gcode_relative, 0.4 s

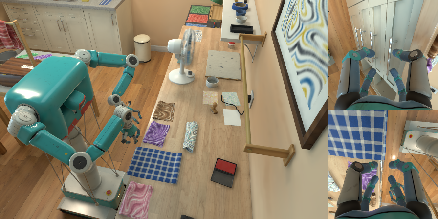R 461 -65 1008, 9 10 -99, -76 65 -1, 36, tips 0 -25 123, 25 0 123, 0 24 123, -25 0 123. L 385 194 866, 65 -1 -76, 52 74 43, 53, tips 0 34 122, 32 0 122, 0 -32 122, -32 0 122. Base. Camera 827 -825 2011, -17 71 -69, 97 23 -1

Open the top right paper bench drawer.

T1 G91 G1 X0.7 Y1.0 Z-0.2
T2 G91 G1 X21.2 Y-16.9 Z-23.4 A2.3 B-11.0 C-0.2 S55.3
T2 M100 (thumb) 0.0 7.0 2.3
T2 M100 (index) 12.5 0.0 3.2
T2 M100 (middle) 0.0 -12.9 3.2
T2 M100 (ring) -12.5 0.0 3.2
M100 (base) -0.1 0.0 0.0
